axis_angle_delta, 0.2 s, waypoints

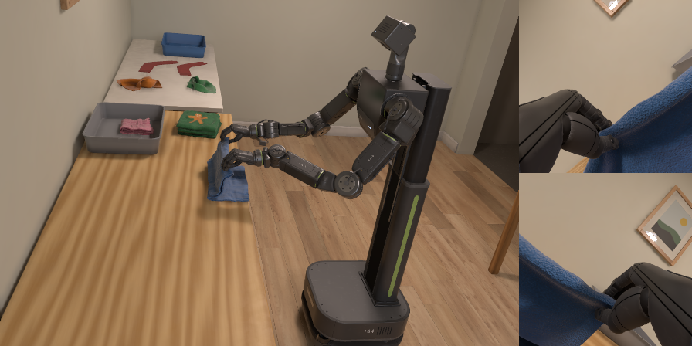R 667 -150 126, 71 -1 -71, 71 -1 71, 1, tips 12 34 103, 16 49 105, 3 48 104, -10 43 102, -23 45 91. L 681 84 128, 71 -1 -71, -71 1 -71, 0, tips 13 -31 105, 18 -43 106, 1 -42 107, -11 -38 102, -24 -40 92. Base. Camera 847 1742 964, -16 -88 -46, -99 13 10

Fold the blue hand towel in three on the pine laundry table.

right position: -0.8 0.0 -0.7; rotation: 0.50 0.78 -0.37 0.1; gripper: 0.0; thumb: 0.5 2.5 -1.4; index: 0.1 -1.7 -0.7; middle: 0.1 -0.6 -0.3; ring: 0.0 0.0 0.0
left position: -0.7 0.1 -0.7; rotation: 0.78 0.50 0.37 0.1; thumb: 0.5 -3.4 -1.8; index: -0.3 2.0 -1.0; middle: 0.3 1.1 -0.7; ring: 0.0 0.0 0.0; little: 0.0 -0.1 0.0
base: 0.0 0.0 0.0
